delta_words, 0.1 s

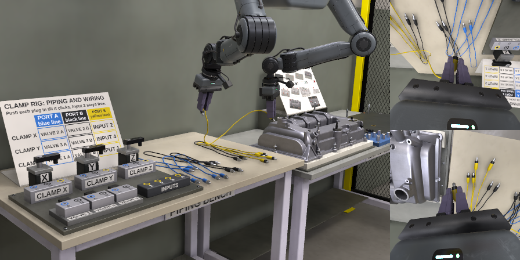R 331 363 1907, 8 100 3, -44 6 -89, 12. L 35 294 1664, -18 94 29, -84 0 -54, 12. Base. Camera 537, 1 22 97, 100 -2 0

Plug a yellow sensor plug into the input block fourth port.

R left 8 up 27 away 12 tipaway 4 cw 4 tipleft 8 close 12 L left 10 up 8 near 17 tipaway 1 ccw 7 tipleft 1 close 12 B500500500
